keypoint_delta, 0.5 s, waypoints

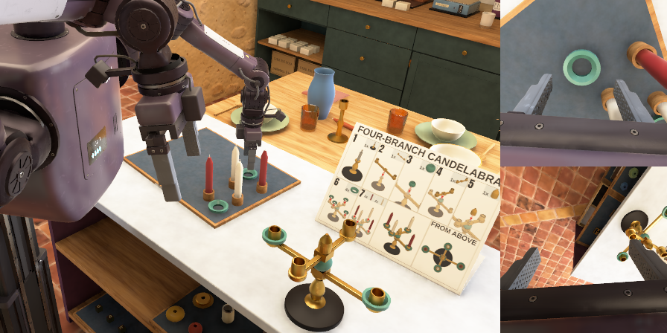R -71 371 591, 19 98 -3, 13 0 99, 110. L 44 787 1329, -1 100 0, 14 0 -99, 76. Base. Camera 866, 3 52 85, 100 -6 0

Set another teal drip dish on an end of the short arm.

R499500500 L500553502504499501503500500 B500500500
